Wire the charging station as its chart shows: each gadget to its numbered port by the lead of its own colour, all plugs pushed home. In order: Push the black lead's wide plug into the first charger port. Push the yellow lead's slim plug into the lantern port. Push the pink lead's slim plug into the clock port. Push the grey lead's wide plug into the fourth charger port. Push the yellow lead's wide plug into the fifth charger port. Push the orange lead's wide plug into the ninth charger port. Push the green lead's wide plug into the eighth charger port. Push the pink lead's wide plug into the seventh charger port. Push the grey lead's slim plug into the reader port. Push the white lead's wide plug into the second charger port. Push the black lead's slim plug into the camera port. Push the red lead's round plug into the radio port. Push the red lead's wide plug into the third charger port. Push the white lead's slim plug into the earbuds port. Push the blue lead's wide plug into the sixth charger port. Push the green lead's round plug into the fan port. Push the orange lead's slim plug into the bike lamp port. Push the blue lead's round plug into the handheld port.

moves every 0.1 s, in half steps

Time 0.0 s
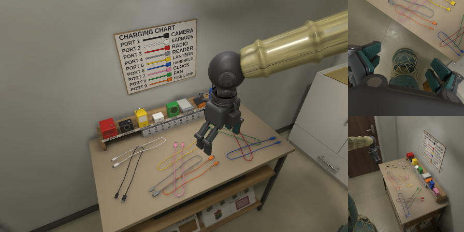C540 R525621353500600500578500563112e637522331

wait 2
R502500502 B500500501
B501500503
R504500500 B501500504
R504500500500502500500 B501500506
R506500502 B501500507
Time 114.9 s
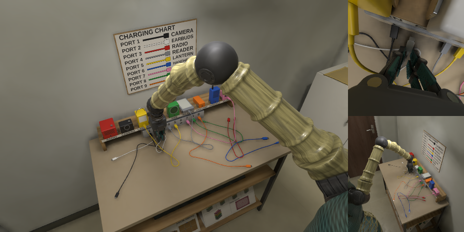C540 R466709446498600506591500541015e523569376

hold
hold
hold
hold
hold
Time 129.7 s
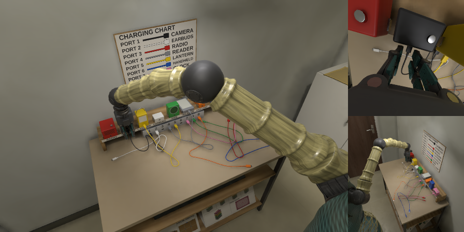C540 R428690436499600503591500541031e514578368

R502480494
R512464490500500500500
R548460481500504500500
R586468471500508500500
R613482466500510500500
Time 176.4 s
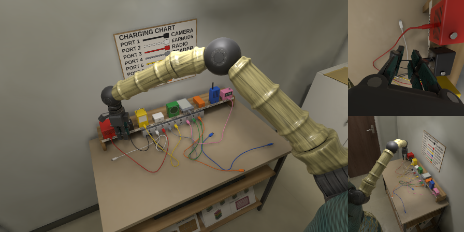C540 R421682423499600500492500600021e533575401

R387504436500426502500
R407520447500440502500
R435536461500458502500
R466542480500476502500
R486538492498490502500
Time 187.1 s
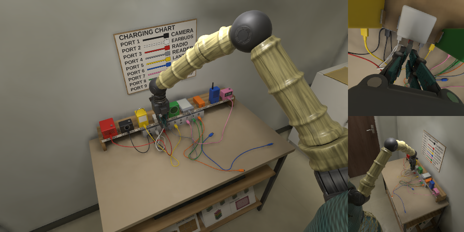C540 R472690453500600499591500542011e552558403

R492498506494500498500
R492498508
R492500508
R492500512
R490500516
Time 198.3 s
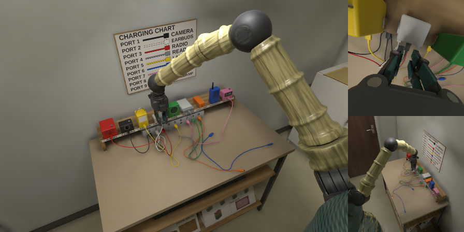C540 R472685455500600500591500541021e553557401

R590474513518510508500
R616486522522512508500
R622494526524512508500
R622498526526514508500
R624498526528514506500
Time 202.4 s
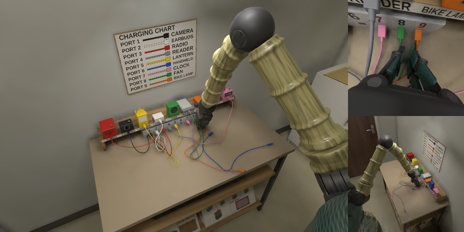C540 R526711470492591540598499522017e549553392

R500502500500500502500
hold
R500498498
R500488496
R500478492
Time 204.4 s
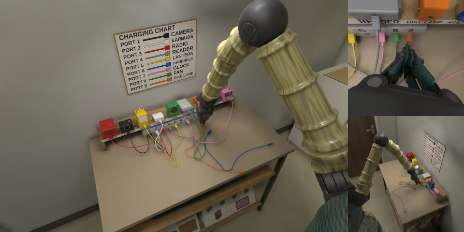C540 R528700470497591541600501506003e552547384

R534500510500570498500e425534455
R538502515500582498500e415546455
R538502515500584498500e415556463
R538504515500582498500
R536508513502578500500
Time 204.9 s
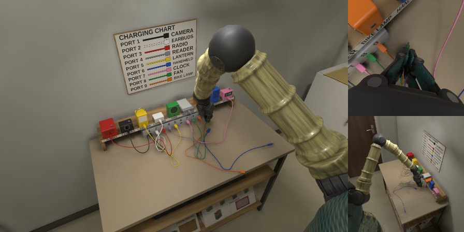C540 R538701474526592531577500436003e532559375

R528520508502558500500
R518530504500536498500
R510534502500518498500
R502534500500506500500
R500526498
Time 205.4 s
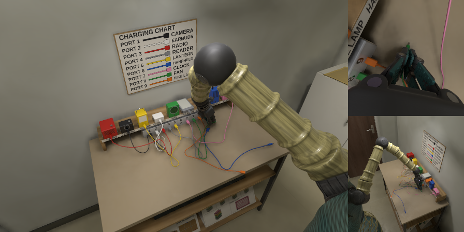C540 R542709475533591524559500419003e523570377

R500516500
R500506500
R500502498
hold
hold
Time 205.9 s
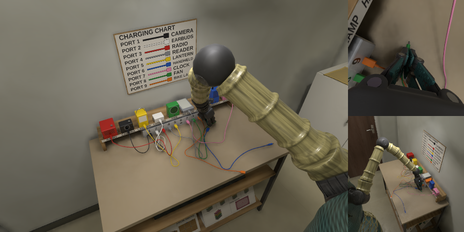C540 R542711475533591524559500420003e522571378

hold
hold
hold
hold
hold
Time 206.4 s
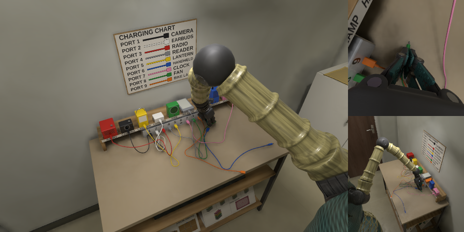C540 R542711475533591524559500420003e522571378

hold
R500498500500500500515
R500498500500500500511
hold
hold
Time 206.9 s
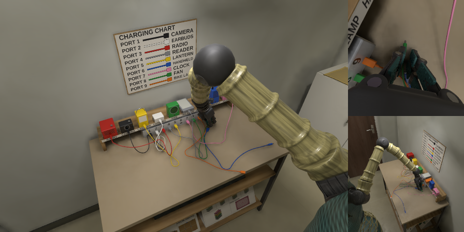C540 R541711475533591524559500420014e522571378

hold
R500488498
R502470498
R502448490500502500500
R504434480500504500500
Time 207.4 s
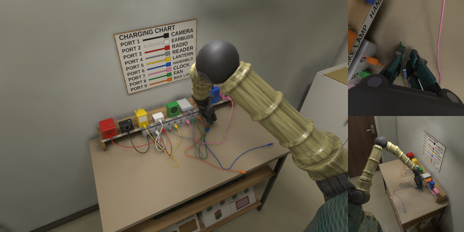C540 R542703473533591524559500419014e524567375

R505438450500510500500
R509454412500518500500
R514466384500524500500e497470402
R518474374500526500500e499474398
R522482374498530500500e499480402
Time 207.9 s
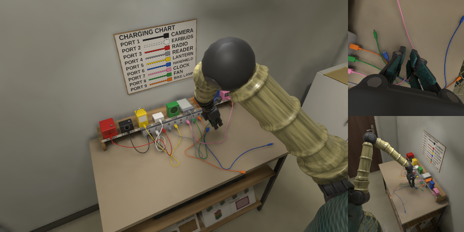C540 R546693447536592518543501410014e525558353

R526494374498536500500e499488410
R528504376498540502500
R532510374498542502500
R534510376496542502500
R532512376496544504500e523478448
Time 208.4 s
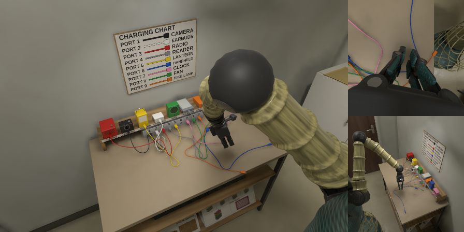C540 R554694414538593504508501400014e526556330

R532518382498542504500e538464473
R532526392498536502500e544460499
R523540418498526502500e524478516
R515552450498514502500e494502532
R506554476498506500500e479516542
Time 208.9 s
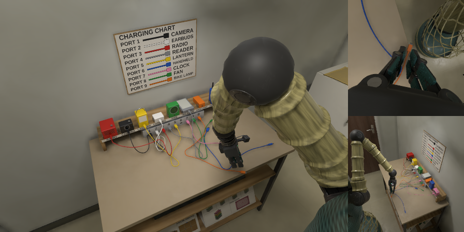C540 R561704393536593495484501401014e532550329

R504548488
R502534494
R502522496
R500512498
hold
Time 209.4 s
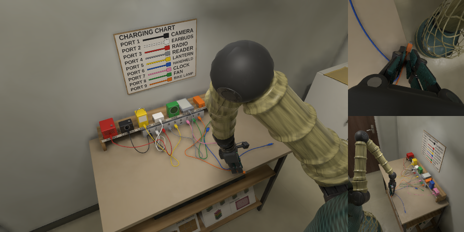C540 R561711392536593494484500401014e528554336

hold
hold
hold
R500502500
hold
R500502500
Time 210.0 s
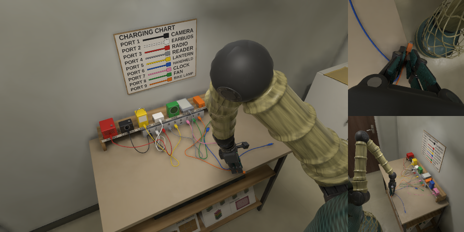C540 R561712392536593494484500401014e527554336

R500504500
hold
R500500500
hold
hold
R500500498
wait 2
R500500500500500500486
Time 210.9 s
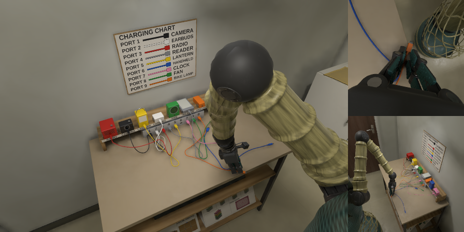C540 R561712392535593494484500401013e527554336

hold
hold
R498498498
R486486500500498500500
R468476502500496500500
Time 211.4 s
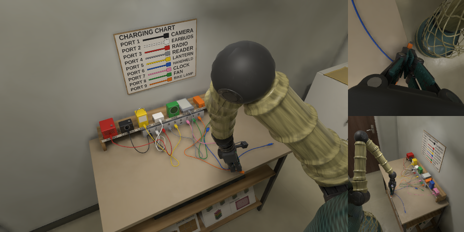C540 R559710392535593495485500401002e528554335

R442480499500490500500
R422492495500484500500e500502466
R410498493500480500500e504498480
R410498491498480502500e508494492
R410498489498480502500e508492502
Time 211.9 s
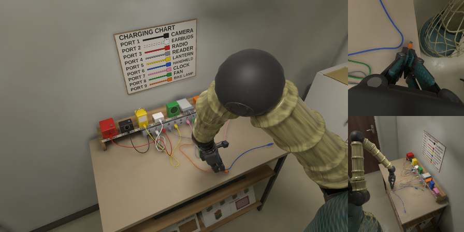C540 R537708390536593500500500400002e528554326

R414502491500480502500e508490516
R428508493500484500500e500498516
R450514495500490500500
R474516498500494502500
R492514498
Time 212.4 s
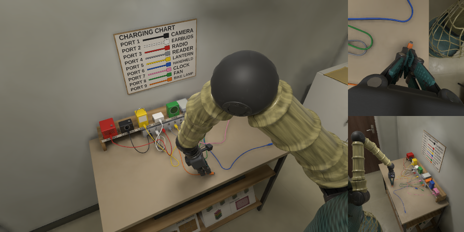C540 R523711389536593504511500401002e527555327

R500508500
R500502500
hold
hold
hold
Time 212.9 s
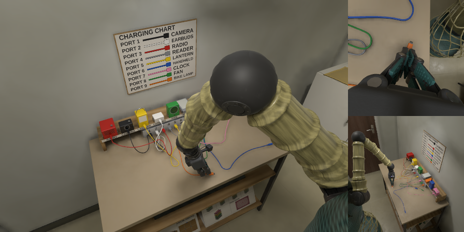C540 R523711389535593504511500401002e526555328

R500500500500500500519
R500496500
R498480502
R498462506500498500500
R504448524500490504500
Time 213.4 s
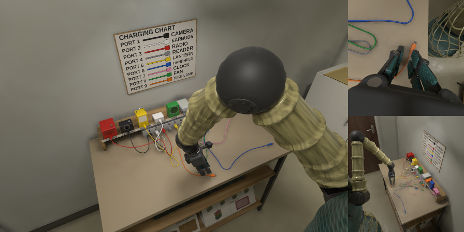C540 R522706390535594504513500401021e529553326

R513444548498480508500
R529454580496468514500
R543466603494456520500e582438615
R546474611494452520500e598440639
R544478613492450520500e608452648
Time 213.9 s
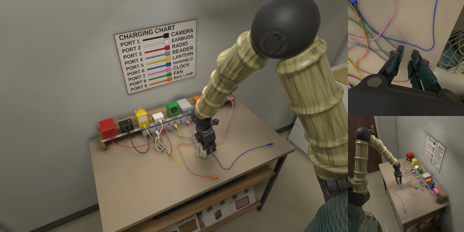C540 R531695414518598509547499412021e548538349

R538488615492450516500e608472652
R532498614492450514500e606490650
R524506614490448512500
R520512612490450510500
R516520606492454508500
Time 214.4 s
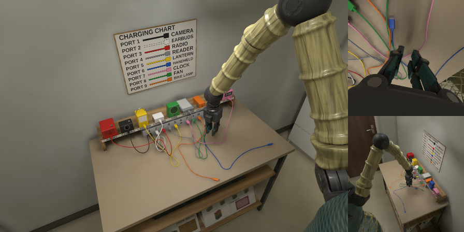C540 R538696445503600503582499442021e577537390

R513528596492458506500
R505538570496472504500
R495546540498486502500
R490544516e483532538
R492538504e482524526
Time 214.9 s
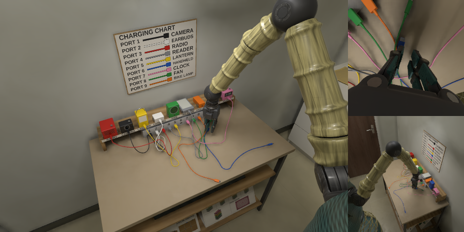C540 R538707458500600499591499458021e584548411

R498526502e484516514
R500518502e490510508
Re496504502
R500500498
hold
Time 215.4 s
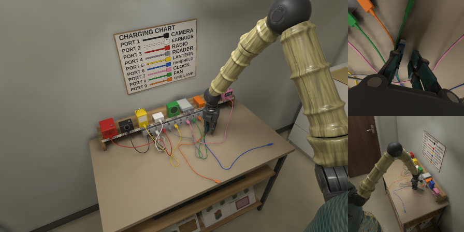C540 R538710459500600500591500458021e582550413

hold
hold
hold
R500498498
hold
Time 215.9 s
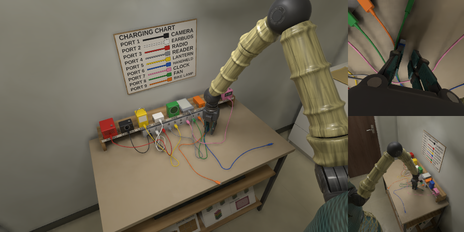C540 R538710459500600500591500458021e582550413

hold
hold
hold
hold
hold
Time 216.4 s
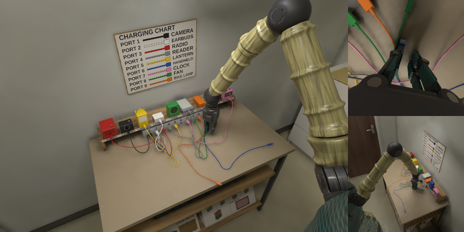C540 R538710459500600500591500458021e582550413

hold
hold
hold
hold
hold
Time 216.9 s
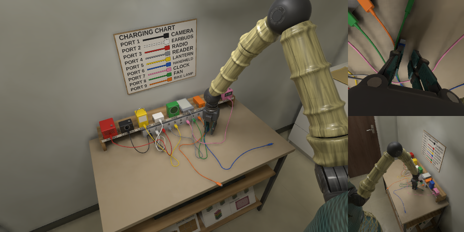C540 R538710459500600500591500458021e582550413

hold
hold
hold
hold
hold
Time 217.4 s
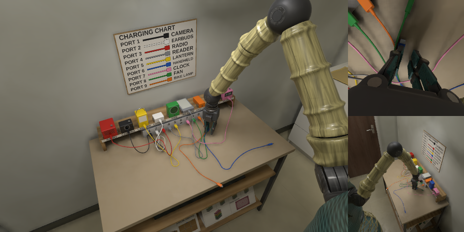C540 R538710459500600500591500458021e582550413

hold
hold
hold
hold
hold
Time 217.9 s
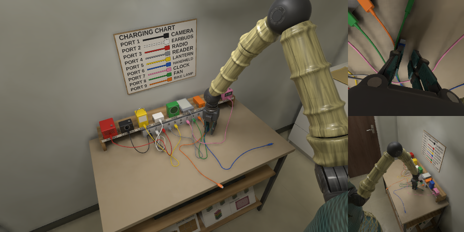C540 R538710459500600500591500458021e582550413

hold
hold
hold
hold
hold
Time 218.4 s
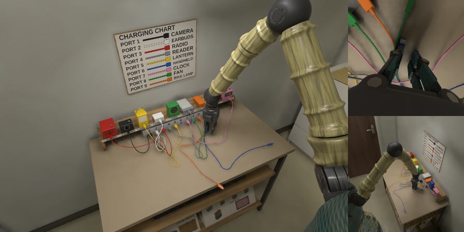C540 R538710459500600500591500458021e582550413

hold
hold
hold
hold
hold
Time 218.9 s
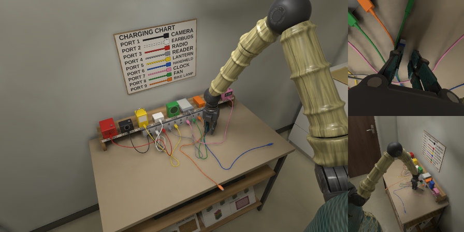C540 R538710459500600500591500458021e582550413

hold
R500504498
R500506498
R500506500
R500504500
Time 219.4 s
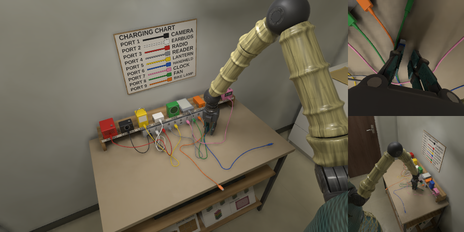C540 R538711459500600500591500458021e581551414

R502504498502506500500
R504504496502512500500
R508504492500520500500
R512502488498526500500
R514502486498530498500
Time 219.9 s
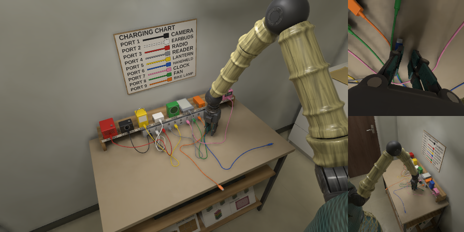C540 R539711457499600500583501444022e579550411

R512502486500532498500e488496488
R510502484500534500500e488494488
R508502486500532500500e484494486
R506500486500528500500e484496484
R504498486500524500500e488496486
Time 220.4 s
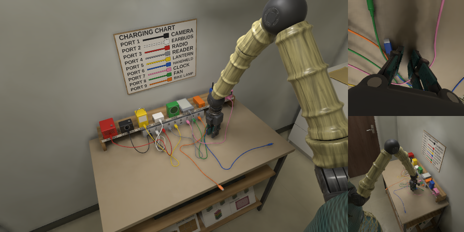C540 R542712453500600500563500423021e575548407

R504498490500518500500
R504498494500512500500
hold
hold
hold
R496494504500488500500
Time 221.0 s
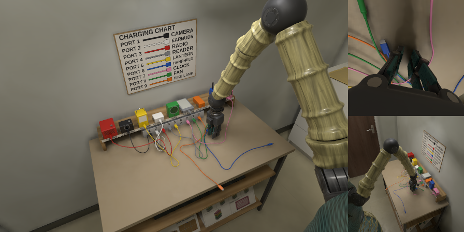C540 R542711452500600500558500418021e574548406

R492490510500472500500
R488494520500452500500
R486498526498440500500
R486500522498444500500
R490500516500458500500
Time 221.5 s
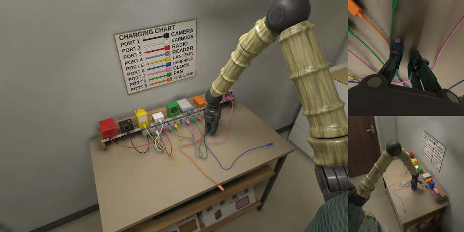C540 R539710457500600499586500449021e580549412

R494502508502474500500
R496502504502486500500
R498502502500494500500
hold
hold
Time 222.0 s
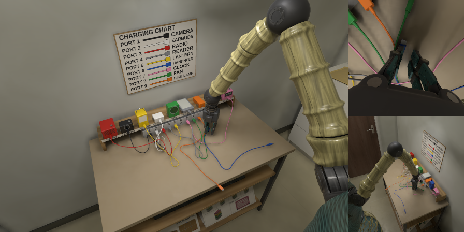C540 R538711459500600500592500461021e581551414

hold
hold
R500502498
R500504498
R500498500
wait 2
R500500498
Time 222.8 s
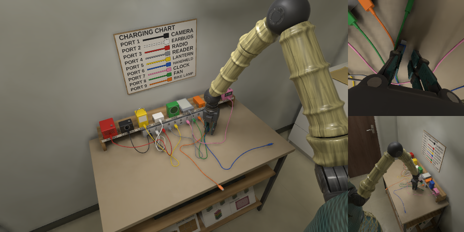C540 R538711459500600500592500461021e581551414

hold
hold
R504496508490500506500
R504494516482498510500
R500496516484498508500
R488500510
